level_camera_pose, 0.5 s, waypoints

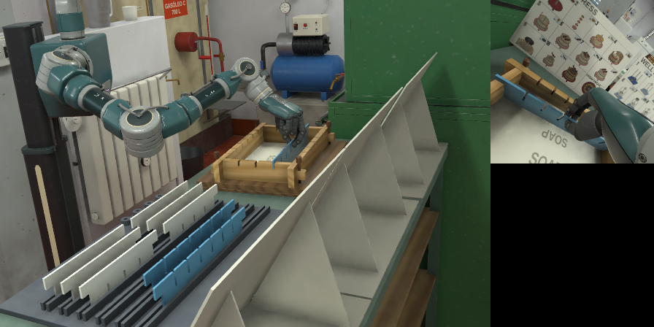R 93 472 1474, 10 99 -2, 91 -10 -40, 0, tips 16 39 124, 24 52 125, 6 53 125, -10 43 56, -22 42 51. Base. Camera 551, -2 34 94, 100 7 0
R523618618510599498591490460000t500500500i500500500m500500500r500500500l500500500 B500500500

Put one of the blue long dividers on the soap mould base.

R523618619509600498592491461008t500496500i500505500m500505500 B500499500
